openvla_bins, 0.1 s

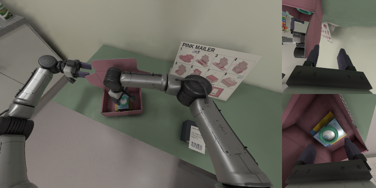R -118 15 558, 0 47 88, -42 80 -42, 83. L -311 -136 552, 94 10 33, -8 -87 49, 54. Base. Head 0 62. Camera 608, 0 -47 -88

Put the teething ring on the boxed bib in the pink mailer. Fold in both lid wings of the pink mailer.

128 127 126 128 128 128 225 128 128 128 128 128 128 147 128 128 128 128 128
